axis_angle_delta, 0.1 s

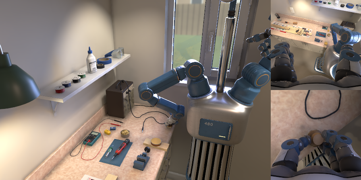R -89 -327 54, -43 -39 -81, -78 61 12, 18, tips 0 -22 116, 17 21 117, -17 18 117. L 283 110 788, 19 -82 -55, -96 -28 9, 115, tips 0 72 116, 15 -71 117, -15 -71 117. Camera 1314 -53 1001, -84 -34 -42, -36 93 -3

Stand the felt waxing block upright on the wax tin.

right position: 1.6 -0.2 3.6; rotation: 0.00 0.00 1.00 6.0; gripper: 0.3; thumb: 0.0 0.8 -0.4; index: -0.2 -0.8 -0.3; middle: 0.2 -0.5 -0.2
left position: 0.0 0.0 0.0
